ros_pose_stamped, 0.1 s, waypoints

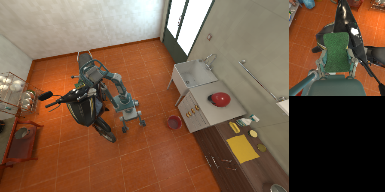R 151 454 483, -20 65 -74, 96 29 0, 46. Base. Camera -755 -66 1493, 45 -15 -88, -31 -95 0
pose: {position: {x: 0.1511, y: 0.4542, z: 0.4829}, orientation: {x: -0.555, y: -0.749, z: -0.215, w: 0.292}}
gripper: {position: 0.0463}
base: {forward: 0.0000, left: 0.0000, turn_left: 0.000}

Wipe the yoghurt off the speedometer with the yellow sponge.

pose: {position: {x: 0.1508, y: 0.4537, z: 0.4830}, orientation: {x: -0.555, y: -0.749, z: -0.215, w: 0.292}}
gripper: {position: 0.0448}
base: {forward: 0.0122, left: 0.0046, turn_left: 0.004}
